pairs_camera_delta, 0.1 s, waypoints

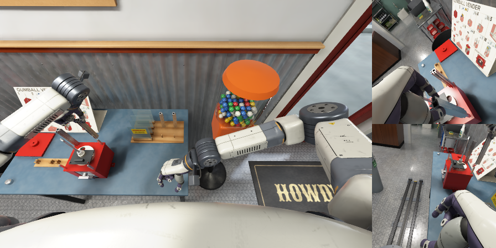R -63 238 570, -14 86 49, -96 -24 14, 28, tips 15 17 125, 15 76 126, 7 43 74, -10 40 66, -21 39 60. L -451 -13 624, 0 56 83, 100 2 -1, 8, tips 17 -30 124, 17 -60 126, 6 -45 62, -11 -43 56, -22 -42 51. Base. Head 0 56. Camera 866, 0 -56 -83

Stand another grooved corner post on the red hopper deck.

R: position x=+0 y=+1 z=+0 rotation rx=+0.2 ry=+0.2 rz=-0.4 grip=-1 thumb thumb_x=+0 thumb_y=+0 thumb_z=+0 index index_x=+0 index_y=+0 index_z=+0 middle middle_x=+0 middle_y=+0 middle_z=+0 ring ring_x=+0 ring_y=+0 ring_z=+0 little little_x=+0 little_y=+0 little_z=-1 | L: position x=-4 y=+7 z=+7 rotation rx=-0.1 ry=-0.3 rz=-0.5 grip=-8 thumb thumb_x=+2 thumb_y=-15 thumb_z=-4 index index_x=+2 index_y=+17 index_z=-6 middle middle_x=+0 middle_y=+0 middle_z=+0 ring ring_x=+1 ring_y=+1 ring_z=+1 little little_x=+1 little_y=+1 little_z=+1 | base forward=+0 left=+1 turn_left=+0.0 | head pan=-0.1 tilt=+0.0
